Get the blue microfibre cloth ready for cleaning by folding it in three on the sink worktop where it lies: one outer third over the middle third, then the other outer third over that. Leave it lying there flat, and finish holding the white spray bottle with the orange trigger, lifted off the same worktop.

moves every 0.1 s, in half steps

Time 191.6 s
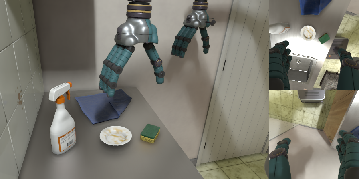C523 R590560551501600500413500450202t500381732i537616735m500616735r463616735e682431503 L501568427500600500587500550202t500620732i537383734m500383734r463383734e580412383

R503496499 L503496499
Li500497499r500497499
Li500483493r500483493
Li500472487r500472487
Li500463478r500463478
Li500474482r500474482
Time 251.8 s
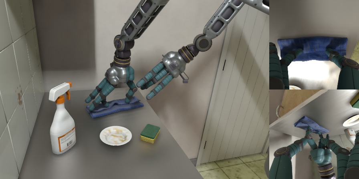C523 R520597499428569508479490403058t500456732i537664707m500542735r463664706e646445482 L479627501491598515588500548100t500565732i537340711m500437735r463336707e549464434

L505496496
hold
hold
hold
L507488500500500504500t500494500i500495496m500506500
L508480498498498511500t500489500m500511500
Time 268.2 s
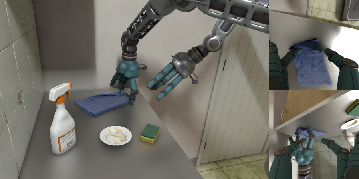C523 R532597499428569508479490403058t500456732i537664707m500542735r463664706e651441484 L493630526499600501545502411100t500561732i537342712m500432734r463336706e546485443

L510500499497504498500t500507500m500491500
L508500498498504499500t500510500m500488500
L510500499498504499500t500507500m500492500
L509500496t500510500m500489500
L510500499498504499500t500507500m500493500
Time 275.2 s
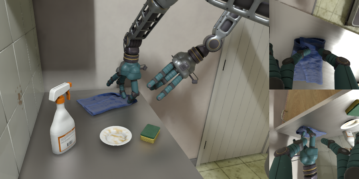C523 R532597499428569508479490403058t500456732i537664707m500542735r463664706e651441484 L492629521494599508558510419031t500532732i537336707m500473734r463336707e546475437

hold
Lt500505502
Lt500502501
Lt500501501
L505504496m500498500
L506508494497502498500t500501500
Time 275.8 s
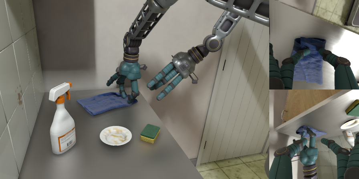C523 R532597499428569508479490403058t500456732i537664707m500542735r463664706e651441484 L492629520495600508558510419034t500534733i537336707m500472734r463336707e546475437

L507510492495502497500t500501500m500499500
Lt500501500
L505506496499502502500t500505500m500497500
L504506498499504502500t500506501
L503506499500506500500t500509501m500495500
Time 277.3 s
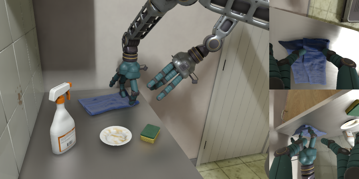C523 R532597499428569508479490403058t500456732i537664707m500542735r463664706e651441484 L493630522498600503549504413071t500552732i537336707m500452734r463336707e545480439

L507504500502506501500
Lt500512501m500495500
L506504497502504501500t500506501m500501500
L507504500502504501500t500506501m500501500
L506504501502504501500t500501500
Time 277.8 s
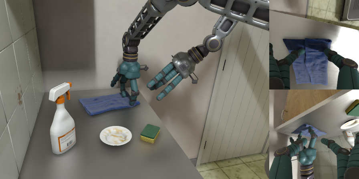C523 R532597499428569508479490403058t500456732i537664707m500542735r463664706e651441484 L494630522498600503545503411081t500558732i537336707m500448734r463336707e545480440

Lt500499500
L505504499502502501500t500498500m500499500
Lt500498500
hold
Lt500498500
L503504499502500501500t500498501
L503506499498498499500
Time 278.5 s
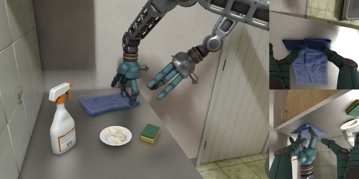C523 R532597499428569508479490403058t500456732i537664707m500542735r463664706e651441484 L494630522499600501544502410080t500556731i537336707m500447734r463336707e546481440

L503506499497498498500
L503508499495500497500
L503506499497500498500
L503506499
L505506496t500502500m500497501
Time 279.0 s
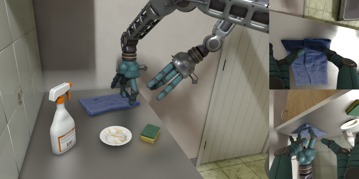C523 R532597499428569508479490403058t500456732i537664707m500542735r463664706e651441484 L494630522501600497544497410079t500555732i537336707m500448734r463336707e546485443

L507506492m500496501
L509506489t500506500m500493501
L510506487t500507500m500492501
L511506485t500508500m500493501
L509506484t500510500m500491501
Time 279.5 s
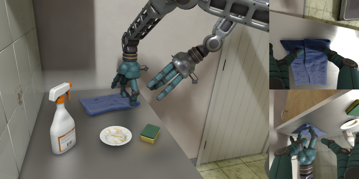C523 R532597499428569508479490403058t500456732i537664707m500542735r463664706e651441484 L495630520500600498545498411087t500558732i537336707m500443734r463336707e546483442

L509506484t500511500m500491501
L509506484t500513500m500490501
L508506486t500511500m500491501
L508506486498500499500t500510500m500491501
Lt500501500
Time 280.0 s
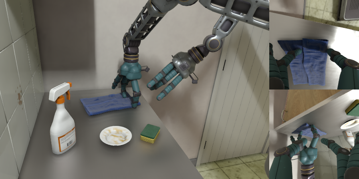C523 R532597498428569508479490403058t500456732i537664707m500542735r463664706e651441484 L496630518500600500545500410112t500572732i537336707m500432734r463336707e545479439

L506504494m500499501
L505504496t500490500i500504504m500512500r500505504
Lt500498500i500499500m500502500r500499500
Lt500495500i500501501m500508500r500500501
Lt500489500i500504504m500518499r500507506
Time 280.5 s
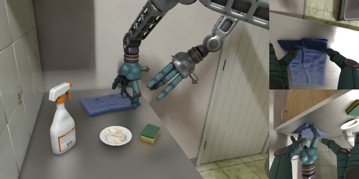C523 R532597499428569508479490403058t500456732i537664707m500542735r463664706e651441484 L496631518500600500545500410106t500568732i537337708m500434734r463336707e545479439

Lt500487499i500511509m500520498r500510508
Lt500491499i500513510m500514499r500514511
Lt500491499i500510508m500509500r500508506
Lt500494500i500511507m500505501r500504502
Li500509506m500503501r500499499
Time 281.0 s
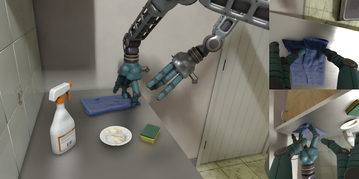C523 R532597499428569508479490403058t500456732i537664707m500542735r463664706e651441484 L496631517500600499545499410074t500554731i537353721m500452733r463359725e545479439

Li500504502r500495496
Li500502501m500501501r500489493
L504500498t500500501i500500499m500500501r500489492
L504494498t500506501i500492494m500494502r500489493
L504484498t500497501i500477483m500502502r500480484
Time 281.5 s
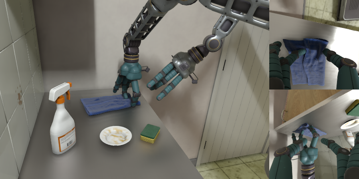C523 R532597499428569508479490403058t500456732i537664707m500542735r463664706e651441484 L496630517500600499545499410074t500553732i537357722m500451734r463355722e546479439

L504470498t500493499i500482487m500510499r500483486
L501460498t500481496i500498498m500526494r500494494
L497460498t500474493i500510508m500537488r500506505
L487468499t500479496i500510508m500525493r500510508
L476476502t500506503i500490492m500484506r500494495
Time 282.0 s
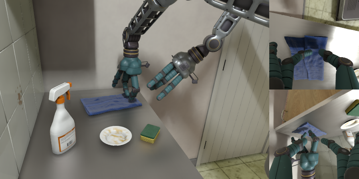C523 R532597499428569508479490403058t500456732i537664707m500542735r463664706e651441484 L495623517500600498544498410017t500530727i537349717m500485725r463346715e546475438

L468486503t500518505m500470509
L466492503t500518504
L478496501
hold
Lr500499499
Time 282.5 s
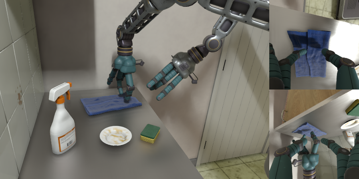C523 R531597499428569508479490403058t500456732i537664707m500542735r463664706e651441484 L488622518501600498545497411064t500547732i537336707m500455734r463337707e545480439

hold
L498496499500500500500
L487498499
L472500500
L461500500
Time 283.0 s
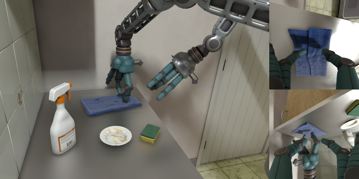C523 R532597499428569508479490403058t500456732i537664707m500542735r463664706e651441484 L485622518501600498545497411065t500548732i537336707m500455734r463336707e545483440

L456504500
L461510500
L469516501
L481520501
L491518499
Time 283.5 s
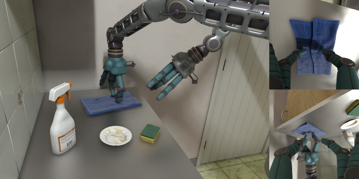C523 R532597499428569508479490403058t500456732i537664707m500542735r463664706e651441484 L475626518502600497545497411065t500548732i537336707m500455734r463336707e543495443

L498518499
L503516499
L503514499
L503508499
hold
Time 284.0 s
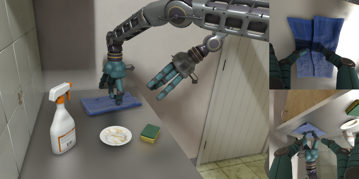C523 R532597499428569508479490403058t500456732i537664707m500542735r463664706e651441484 L475630519502600498545497411065t500548732i537336707m500455734r463336707e543499444

Lm500498501
hold
hold
L505500496t500503500m500495501
L507500492t500504500m500494501
L508502491t500507500m500492501
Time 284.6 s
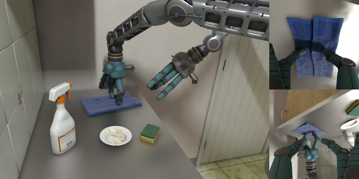C523 R532597499428569508479490403058t500456732i537664707m500542735r463664706e651441484 L475630518501600498545498411069t500550731i537336707m500453734r463336707e543498443

L508502491t500506501
L508502491t500508501m500491501
L508502491t500507501m500491501
L509502489t500510501m500489501
L509502489t500508500
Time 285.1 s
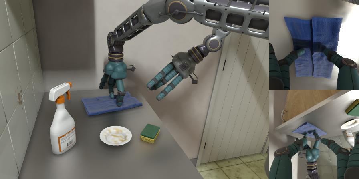C523 R532597499428569508479490403058t500456732i537664707m500542735r463664706e651441484 L476630516501600498545498410083t500557732i537336707m500446734r463336707e543495441

L509502492t500510500m500489501
L509502492t500509500m500490501
L509502492t500510500m500488501
L508502491t500509500m500488500
L508502491t500508500m500488500
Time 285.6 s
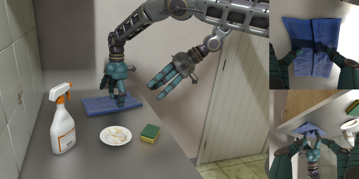C523 R532597499428569508479490403058t500456732i537664707m500542735r463664706e651441484 L477630514501600498545498411102t500567732i537336707m500437734r463336707e542492440

L508502491t500508500m500488500
L508500491t500506500m500489500
L509500492t500505500m500493501
L508500493t500498500m500500501
L507502492t500495500i500501501m500508500r500502502
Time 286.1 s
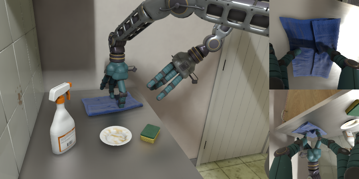C523 R532597499428569508479490403058t500456732i537664707m500542735r463664706e651441484 L477630513501600498545498411113t500572732i537336707m500431734r463336707e542490438

L507502492t500489500i500505504m500518499r500508507
Lt500483499i500510509m500528497r500510508
Lt500484499i500510508r500510508
L505500499500498500500t500487499i500510508m500512499r500510508
L504500500t500490499i500510508m500504500r500510507
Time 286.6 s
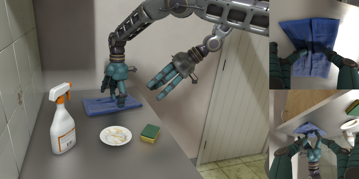C523 R532597499428569508479490403058t500456732i537664707m500542735r463664706e651441484 L478630512501600498545498411068t500555731i537347716m500458732r463348717e542490438

Lt500493500i500511507m500501501r500511507
Li500508506m500500501r500510506
Li500503502m500499502r500508505
Li500499499r500503502
L504500498t500499501i500493495m500498501r500498499
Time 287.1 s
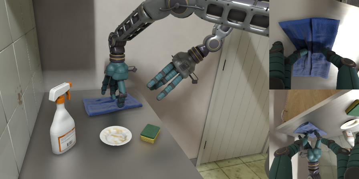C523 R532597499428569508479490403058t500456732i537664707m500542735r463664706e651441484 L478630512501600498545498411062t500549731i537361726m500459734r463362726e542490438

L505498496t500500501i500492494m500496501r500490493
L503498495498500499500t500503501i500482486m500492501r500481487
L502498497497500498500t500504501i500490492m500491501r500479485
L503496499495500497500t500505500i500485488m500492500r500484487
L502494501490500497500t500504500i500490492m500493501
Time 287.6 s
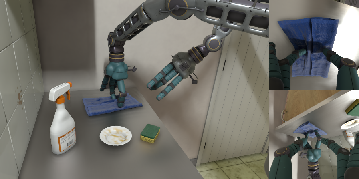C523 R532597499428569508479490403058t500456732i537664707m500542735r463664706e651441484 L478630512503600495545495411073t500553732i537340710m500451734r463340710e542492439

L501492503487500495500t500503500m500494501r500496496
L500492507487500495500t500501500m500495501r500494494
L499494509489500496500r500494494
L499496509t500499500r500494494
L498498511r500496496
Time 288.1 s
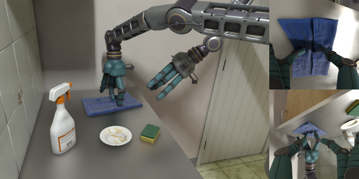C523 R532597499428569508479490403058t500456732i537664707m500542735r463664706e651441484 L477629514507599487545486412077t500554732i537336707m500449734r463340711e546505448

L496498514
L495500516r500496496
L495500516m500498501r500496496
L500500512r500496496e541612545
Lr500496496e534588533
